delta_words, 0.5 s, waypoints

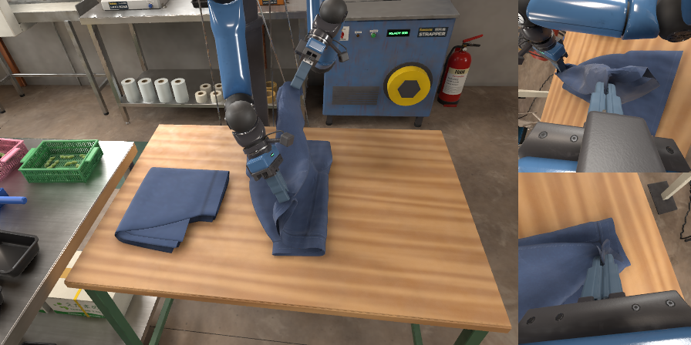R 8 660 643, 40 81 -42, -32 -31 -90, 4. L 65 520 946, -51 69 -51, -2 58 81, 5. Base. Camera 786, -5 67 74, 100 8 0

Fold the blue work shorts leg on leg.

R right 77 up 1 near 6 ccw 3 close 3 L right 58 near 4 ccw 4 close 3 B471486466
